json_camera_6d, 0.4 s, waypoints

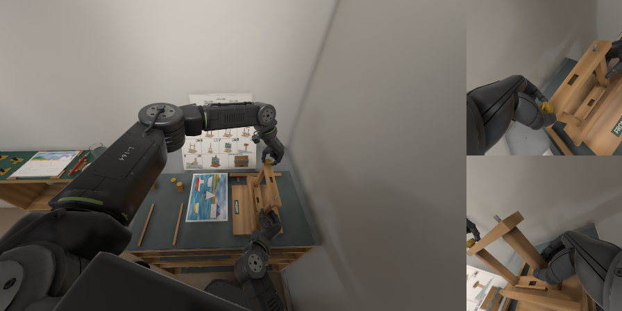R 126 210 584, -9 -54 84, 98 11 18, 15, tips 12 23 105, 17 50 105, 3 50 106, -11 50 102, -23 46 92. L 139 25 610, -23 68 70, -94 -33 1, 13, tips 14 -22 104, 13 -57 106, 6 -38 53, -8 -35 48, -19 -34 43. Base. Head 17 46. Camera 721, 0 -69 -72
{"right": {"position": [0.126, 0.210, 0.584], "rotation": [0.188, -0.833, -0.521, 0.978, 0.110, 0.177], "gripper": 0.015, "thumb": [0.012, 0.023, 0.105], "index": [0.017, 0.050, 0.105], "middle": [0.003, 0.050, 0.106], "ring": [-0.011, 0.050, 0.102], "little": [-0.023, 0.046, 0.092]}, "left": {"position": [0.139, 0.025, 0.610], "rotation": [-0.237, 0.660, -0.713, -0.945, -0.328, 0.010], "gripper": 0.013, "thumb": [0.014, -0.022, 0.104], "index": [0.013, -0.057, 0.106], "middle": [0.006, -0.038, 0.053], "ring": [-0.008, -0.035, 0.048], "little": [-0.019, -0.034, 0.043]}, "base": [0.000, 0.000, 0.000], "head": [0.290, 0.807]}

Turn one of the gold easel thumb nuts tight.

{"right": {"position": [0.126, 0.210, 0.584], "rotation": [0.189, -0.833, -0.521, 0.978, 0.111, 0.177], "gripper": 0.000, "thumb": [0.016, 0.045, 0.097], "index": [0.017, 0.036, 0.101], "middle": [0.003, 0.045, 0.103], "ring": [-0.010, 0.045, 0.100], "little": [-0.023, 0.047, 0.092]}, "left": {"position": [0.138, 0.025, 0.611], "rotation": [0.579, 0.669, -0.466, -0.784, 0.299, -0.544], "gripper": 0.021, "thumb": [0.013, -0.016, 0.104], "index": [0.013, -0.064, 0.105], "middle": [0.006, -0.036, 0.059], "ring": [-0.008, -0.034, 0.051], "little": [-0.017, -0.033, 0.048]}, "base": [0.000, 0.000, 0.000], "head": [0.290, 0.807]}
